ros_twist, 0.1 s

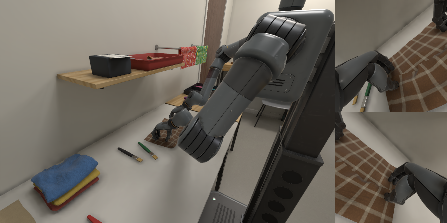R 498 -130 797, 0 0 -100, 99 14 0, 35, tips 17 21 123, 26 73 124, 6 73 124, -15 72 121. L 473 87 801, 12 1 -99, -99 -5 -12, 34, tips 17 -22 124, 26 -72 125, 6 -72 124, -15 -73 121. Base. Camera 85 688 1317, 46 -77 -43, -85 -52 2

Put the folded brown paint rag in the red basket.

right_twist: {linear: {x: 0.000, y: 0.000, z: 0.000}, angular: {x: 0.00, y: 0.00, z: 0.00}}
right_gripper: {position: 0.035}
right_thumb: {thumb_x: 0.000, thumb_y: 0.000, thumb_z: 0.000}
right_index: {index_x: 0.000, index_y: 0.000, index_z: 0.000}
right_middle: {middle_x: 0.000, middle_y: 0.000, middle_z: 0.000}
right_ring: {ring_x: 0.000, ring_y: 0.000, ring_z: 0.000}
left_twist: {linear: {x: 0.009, y: 0.025, z: 0.001}, angular: {x: 0.00, y: 0.00, z: 0.00}}
left_gripper: {position: 0.035}
left_thumb: {thumb_x: 0.000, thumb_y: 0.000, thumb_z: 0.000}
left_index: {index_x: 0.000, index_y: 0.000, index_z: 0.000}
left_middle: {middle_x: 0.000, middle_y: 0.000, middle_z: 0.000}
left_ring: {ring_x: 0.000, ring_y: 0.000, ring_z: 0.000}
cmd_vel: {linear: {x: 0.000, y: 0.000}, angular: {z: 0.00}}
